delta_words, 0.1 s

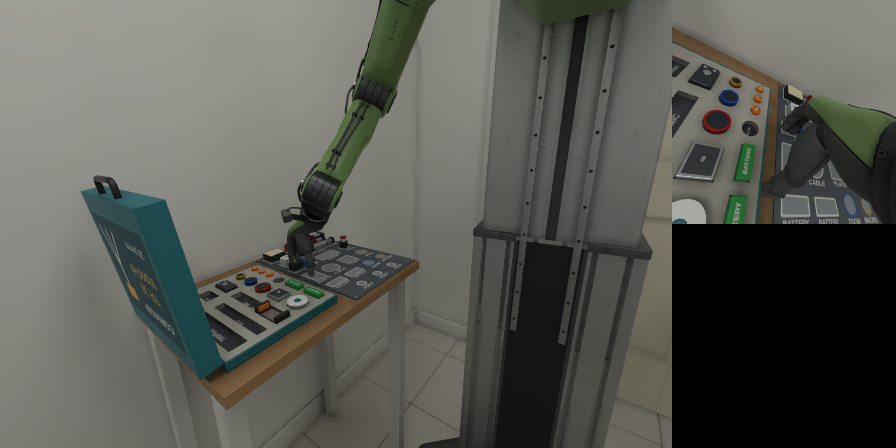R -101 297 704, 0 100 2, -50 -2 86, 83, tips 15 -2 124, 24 96 126, 7 96 125, -10 40 66. Base. Camera 1159, -2 27 96, 100 6 0

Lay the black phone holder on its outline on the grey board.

R right 0 tipaway 0 close 1t500500500i500500500m500500500r500500500 B500500504
